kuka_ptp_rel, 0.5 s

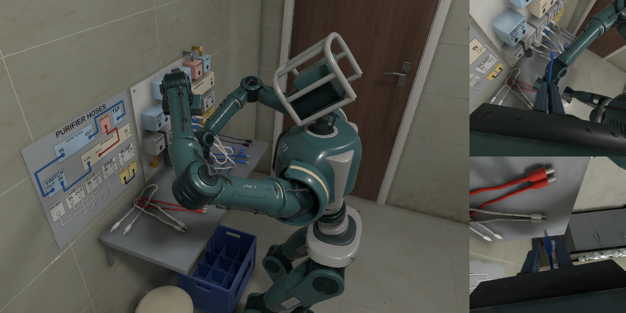R joints 103 14 -112 95 122 -32 146, 421 125 959, -5 66 -75, -99 -12 -4, 28. L joints 131 47 -94 99 131 -74 -12, 429 99 1249, 21 -57 -79, -94 -35 0, 5. Torso joints 376. Base. Camera -62 955 1763, 30 -78 -56, -93 -37 1

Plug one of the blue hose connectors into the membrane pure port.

R: PTP_REL {A1 0.49, A2 -0.13, A3 -0.49, A4 0.47, A5 -0.30, A6 0.72, A7 1.07}
R: GRIP(0.0)
L: GRIP(0.0)
